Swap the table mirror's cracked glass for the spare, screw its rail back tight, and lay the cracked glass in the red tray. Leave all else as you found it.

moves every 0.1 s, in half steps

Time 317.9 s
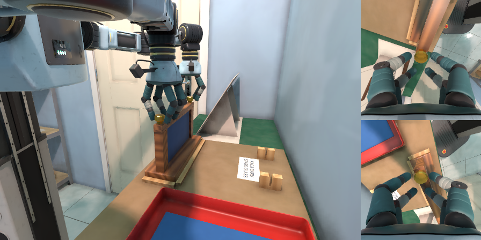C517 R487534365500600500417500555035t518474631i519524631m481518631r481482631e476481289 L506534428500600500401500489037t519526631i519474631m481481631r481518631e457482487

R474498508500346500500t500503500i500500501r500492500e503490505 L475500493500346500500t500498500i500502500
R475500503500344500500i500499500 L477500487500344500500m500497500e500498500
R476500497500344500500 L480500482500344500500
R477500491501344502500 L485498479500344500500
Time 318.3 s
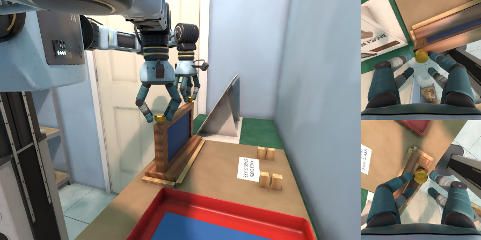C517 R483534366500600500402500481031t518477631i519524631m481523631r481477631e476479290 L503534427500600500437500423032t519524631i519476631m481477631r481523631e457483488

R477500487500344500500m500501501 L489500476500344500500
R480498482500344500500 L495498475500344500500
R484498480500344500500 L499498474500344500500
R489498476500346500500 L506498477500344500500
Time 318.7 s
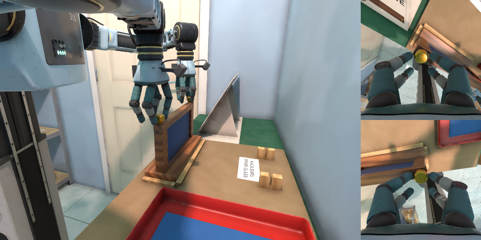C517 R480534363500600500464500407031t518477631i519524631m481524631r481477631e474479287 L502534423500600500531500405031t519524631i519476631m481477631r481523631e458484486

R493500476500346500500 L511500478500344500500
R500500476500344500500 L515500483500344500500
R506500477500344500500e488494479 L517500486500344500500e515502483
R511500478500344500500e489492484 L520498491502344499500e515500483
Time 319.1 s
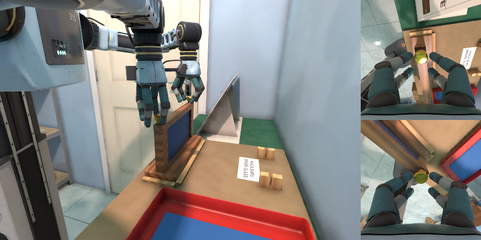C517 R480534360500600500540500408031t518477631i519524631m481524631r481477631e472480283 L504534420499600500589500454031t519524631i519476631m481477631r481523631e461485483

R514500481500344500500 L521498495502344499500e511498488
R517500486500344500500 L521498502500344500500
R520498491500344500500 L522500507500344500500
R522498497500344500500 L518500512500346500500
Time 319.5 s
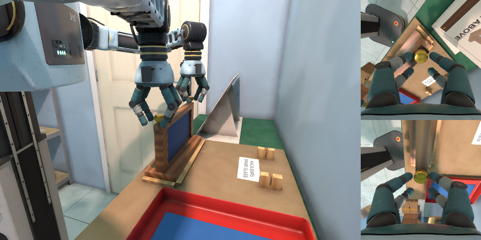C517 R483534357500600500596500473031t518477631i519524631m481524631r481477631e471479281 L508534420499600500591501541031t519524631i519476631m481477631r481523631e462485481

R523498501500344500500 L516500516500346500500
R522500507500344500500 L511498519500344500500
R517500510500352500500e510492515 L508498522502352499500
R511500509500394500500e508492512 L501498516502394499500
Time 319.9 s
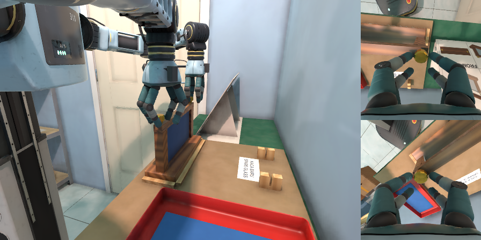C517 R487534358499600500576501565031t518477631i519524631m481524631r481477631e472479283 L511534423499600500517500598031t519524631i519476631m481477631r481523631e462486481

R506498505500442500500e505498507 L500500510500442500500
Re502502503
R497500499
R497500499
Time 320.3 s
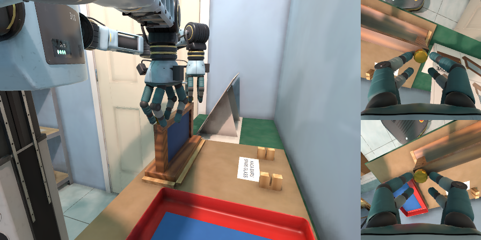C517 R488534358499600500565501576031t518477631i519524631m481524631r481477631e472478284 L511534424499600500501500600031t519524631i519476631m481477631r481523631e461486482

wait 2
R497498499t500504500i500495500m500494499r500504500 Lt500495500i500505500m500504500r500495500
R497498499500502500500 L497498499502502499500
R497498499500504500500t500504500 L498498497502504499500t500495500i500505500r500495500
R496498498500508500500t500504500i500495500m500495500r500504500 L498498497500508500500t500495500i500502500m500504500r500495500
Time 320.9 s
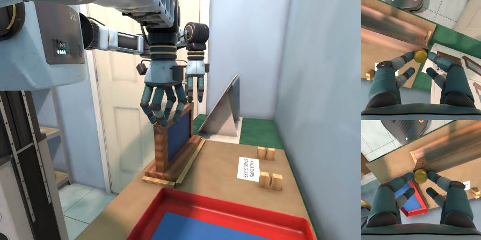C517 R488534358499600500565501576024t518480631i519520631m481519631r481480631e472478284 L511534424500600500502500600023t519519631i519480631m481480631r481519631e462486482

R496498498501516497500t500499500i500499500r500504500 L498498497500516500500t500499500i500499500m500504500
R495498496501526497500t500501500i500497499m500498500r500502500 L497498495500526500500t500495498i500508497m500506498r500493497
R491500494500546500500t500507498i500488496m500491497r500509497 L496500491499548498500t500490496i500517494m500513495r500487494
R489500491500570500500t500513496i500481493m500484493r500515494 L494500487500570500500t500486494i500523490m500518492r500482491
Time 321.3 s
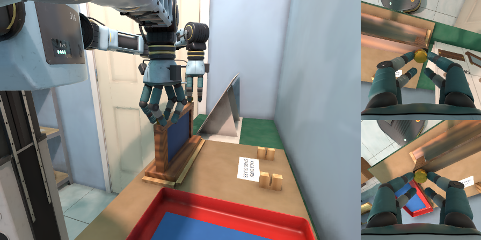C517 R487534358500600500575500566022t518481631i519519631m481515630r481484630e472478283 L511534423500600500516500599021t519518631i519481631m481486629r481512629e462486482

R484500491500602500500t500514494i500479491m500483491r500517492 L491498484500602500500i500521492m500514494r500486494
R478500493500628500500t500515495i500477491m500486494r500514494 L488498482500628500500t500486495i500522491m500509496r500491496
R475498495500646500500m500491496e497496495 L483498482500644500500
R474498501500652500500 L478498486500652500500
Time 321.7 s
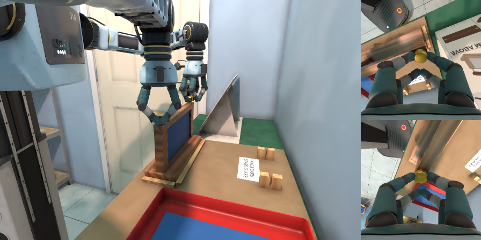C517 R485534357500600500600500507019t518482631i519518631m481505626r481493627e471479282 L510534421500600500573500569019t519517630i519482631m481493627r481505626e463486481

R475498505500654500500 L476498490500654500500
R476500511500654500500 L472498495500654500500
R479500515500654500500t500513495i500479491m500493497r500507497 L474498501500654500500e494488509
R484500519500654500500i500480492m500494497r500506497 L475498505500654500500
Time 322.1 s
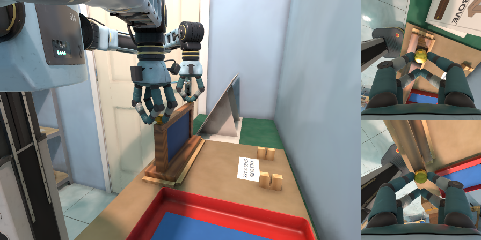C517 R481534358500600500569500428019t518482631i519518631m481505627r481493627e471479282 L506534419500600500599500488019t519517631i519482631m481493627r481505626e462485482

R488500521500656500500t501512496i500481493m500495498r500505498 L476498511500654500500
R491500523500656500500i500482493 L479500515500654500500
R499500523500656500500e513500523 L482500520500654500500
R503500522500654500500t500511496m500496498r500505498e514496527 L487498523500654500500
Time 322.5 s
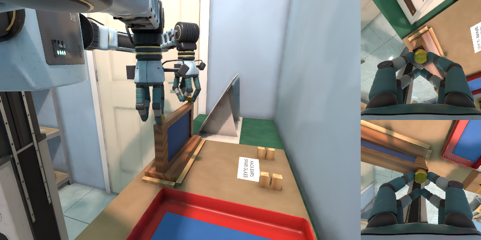C517 R480534362500600500487500401020t519482631i519518631m481505627r481493627e473480286 L502534421500600500553500416019t519517631i519482631m481493627r481505626e459484485

R509500520500654500500i500483493r500504498 L493498525500654500500
R512500518500654500500 L498498526500654500500
R517500515500654500500 L504498524500654500500
R520500511500654500500 L508500522502654499500e493490507
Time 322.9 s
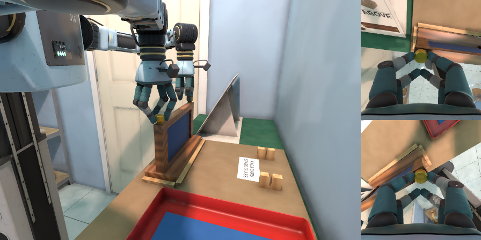C517 R482534365500600500416500446020t519482631i519518631m481505627r481493627e475480289 L502534425500600500469500405019t519518631i519482631m481493627r481505626e457484487

R521500505499654498500 L514500520502654499500
R522500500499654498500 L517498515502654499500
R520500494499654498500 L520498511500654500500
R519500489500654500500 L522498507500654500500
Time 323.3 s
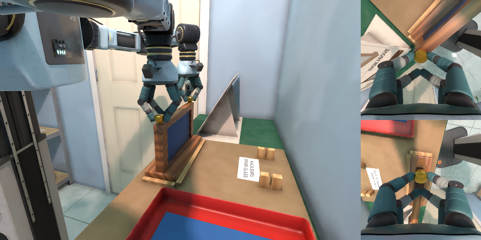C517 R486534366500600500405500531020t519482631i519518631m481505627r481493627e476480290 L505534428500600500407500464019t519518631i519482631m481493627r481505626e457482488

R516500484500656500500t500512496i500481493m500495498r500506498 L523500501500654500500
R514500481500648500500 L521500495500646500500
R507500485500606500500 L514500495500606500500
hold
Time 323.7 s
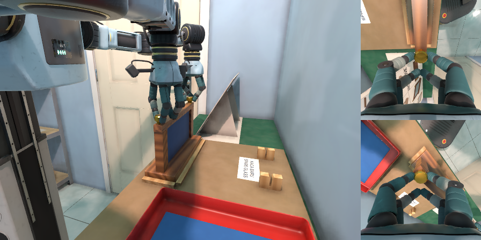C517 R488534364500600500452500588020t518482631i519518631m481506627r481493628e475481288 L508534428500600500407500537019t519518631i519482631m481493627r481505626e458482486

Rt500511496i500482493m500495498r500504498 L502498499
R499498498499506498500
Rt500510497i500483494m500497498r500503498
Ri500484494
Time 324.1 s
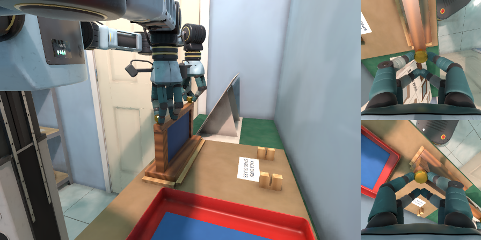C517 R489534363500600499466500594020t518482631i519518631m481506627r481493628e475481288 L509534428500600500414500551019t519518631i519482631m481493627r481505626e459482486

hold
R498500501500496500500t500505498i500492497m500498499r500502499 L497498499500496500500t500493498i500511497m500504499r500496499
R498498501500488500500t500500499i500499500m500500501r500500501 L496498501500490500500t500499500i500499500m500501500r500501500
R496498505500470500500t500498500i500502500m500502501r500498501 L494498502500470500500t500502500i500498500m500498500r500502500
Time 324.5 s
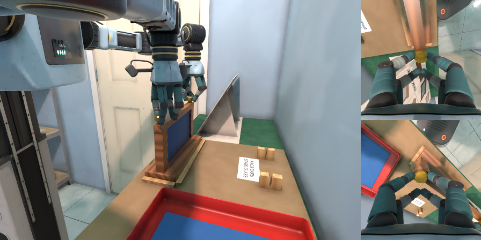C517 R489534363500600499465501594021t518481631i519519631m481506627r481493628e475481288 L509534428500600500413500549021t519518631i519481631m481493627r481506627e458482486

R493498507502444499500t500496500i500504500m500504500r500496500e502494503 L489498502500446500500t500504500i500496500m500496500r500504500
R490498510500414500500t500494500i500506499m500511501r500490501e505492507 L485498503500414500500t500505500i500496500m500495500r500504500
R485500513500382500500t500494500i500504500m500513502r500488502e504494509 L478498500502384499500e492494510
R479498512500362500500t500498501i500502500m500512503r500489503e505498511 L474498498502360499500t500501500i500499500m500493502r500508502
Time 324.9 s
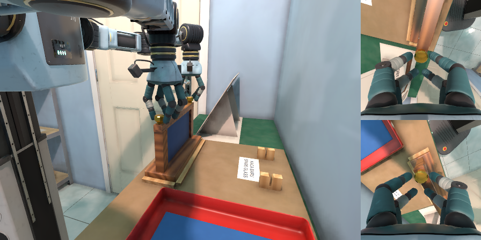C517 R487534365500600500423500563033t518475631i519524631m481516629r481483629e475480289 L506534429500600500400500500031t519523631i519477631m481488627r481510627e457482487

R475498510500350500500t500501500m500508502r500492502e504498509 L474498494500350500500m500491503r500510503
R475498505500346500500e501500502 L478498489499346498500t499500500m500491503r500511504
R473500499500344500500m500503501e499500498 L480500485500344500500m500493502r500508503
R474500494501344502500e496496491 L484500480500344500500m500495501r500505502
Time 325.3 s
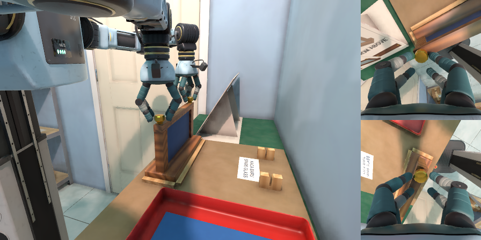C517 R484534366501600500400501492031t518476631i519524631m481522631r481478631e476480290 L503534427500600500428500430030t519523631i519477631m481480630r481520630e456482488

R475500488500344500500 L487500477500344500500m500497501r500503501
R480500485500344500500 L492498474500344500500
R482498481500344500500 L497498475500344500500
R488500479500344500500r500499500 L503498476500344500500r500501500
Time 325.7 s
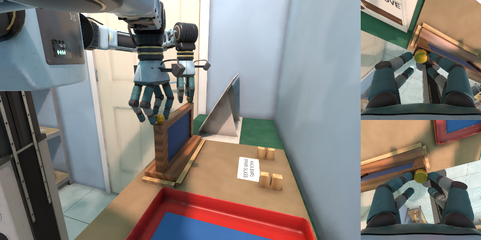C517 R480534363500600500453500411031t518477631i519524631m481523631r481477631e475479288 L502534423500600500520500402030t518523631i519477631m481477631r481523631e458483486

R493500476500344500500 L509500477500344500500
R497500475500344500500 L512498479500344500500
R502498474500344500500 L516500484500344500500
R507498478500344500500 L519500489500344500500
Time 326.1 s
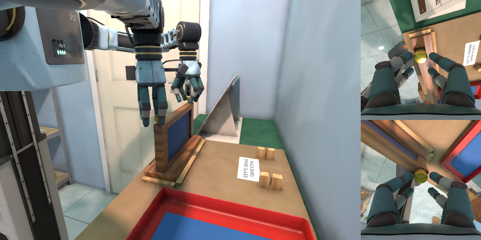C517 R480534360500600500540500408031t518477631i519524631m481523631r481476631e472479284 L504534420499600500589501454030t518523631i519477631m481477631r481523631e461484483

R512498479500344500500e490494485 L520500494502344499500
R516500484498344501500e494492487 L520498498502344499500
R521500488500344500500 L521498505502344499500
R520500494500344500500 L520498508499344498500
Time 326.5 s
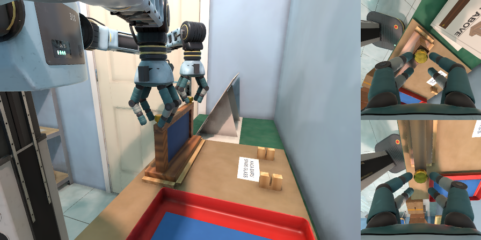C517 R483534357500600500596500473031t518477631i519524631m481523631r481476631e471479282 L508534420499600500591500541030t518523631i519477631m481477631r481523631e463485481

R522498500500344500500 L517500515499344498500e500500500
R522498504500344500500 L512500518500344500500e496498505
R521498510500344500500 L509498523500344500500
R517500510500372500500 L505498518500372500500
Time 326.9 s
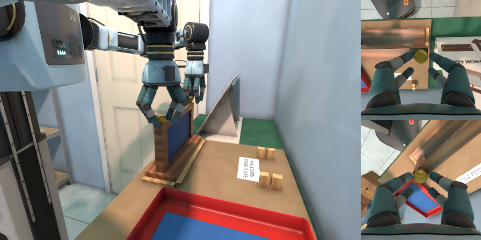C517 R487534358499600500581500558031t518477631i519524631m481523631r481476631e472479282 L511534423500600500526500597030t518523631i519477631m481477631r481523631e462485481

R507500507500418500500 L502498513500418500500
hold
hold
hold
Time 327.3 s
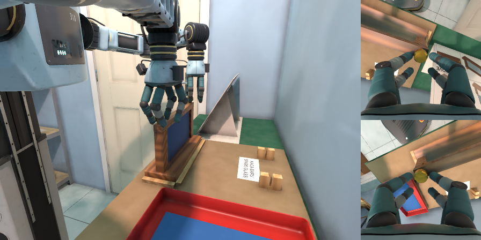C517 R488534358499600500564501576031t518477631i519524631m481523631r481476631e472479284 L511534424500600500501500600030t518523631i519477631m481477631r481523631e461486482

hold
Rt500504500i500495500m500495500r500504500 Lt500495500i500505500m500505500r500495500
R497498499500502500500 L499500498500502500500
R497498499500506500500t500504500i500495500m500495500r500504500 L499500498500506500500t500495500i500505500m500505500r500495500
R497498499500508500500t500504500i500495500m500496500r500504500 L498500497500508500500t500499500i500501500m500501500r500499500
